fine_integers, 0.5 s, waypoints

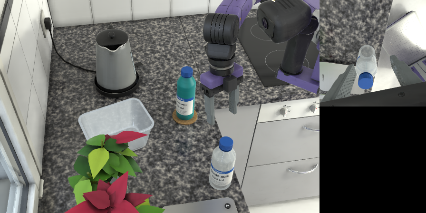R 580 191 227, -16 7 -98, -37 -93 -1, 70. Camera 262 910 997, 43 -58 -69, -81 -59 -1
57991,19137,22662,-30356,5815,2667,6980

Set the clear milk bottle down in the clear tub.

53055,24310,23141,-29686,7467,3575,6980
